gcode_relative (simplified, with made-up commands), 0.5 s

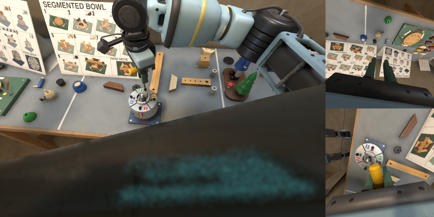R 447 -39 178, 0 0 -100, 98 22 0, 18. L 467 380 315, 58 -1 -82, 30 94 19, 21. Base. Head -15 60. Camera 109 -17 541, 48 -13 -87, -26 -97 0

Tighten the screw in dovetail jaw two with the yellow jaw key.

T1 G91 G1 X-6.4 Y-2.7 Z13.4 A-0.1 B0.1 C41.3 S0.0
